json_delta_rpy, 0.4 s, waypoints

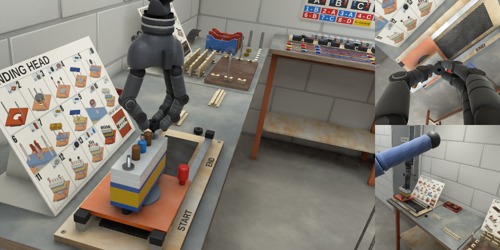R 658 -20 197, 0 0 -100, -73 -68 0, 15, tips 0 -19 176, 15 18 177, -15 20 177. Base. Camera 494 626 521, 12 -89 -44, -98 -19 10

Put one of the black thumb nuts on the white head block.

{"arm": {"position": {"x": -3.4, "y": -1.2, "z": 0.7}, "grip": 0.00, "thumb": {"thumb_x": 0.0, "thumb_y": 11.0, "thumb_z": -3.9}, "index": {"index_x": 0.0, "index_y": -8.0, "index_z": -3.0}, "middle": {"middle_x": 0.0, "middle_y": -9.0, "middle_z": -3.0}}}
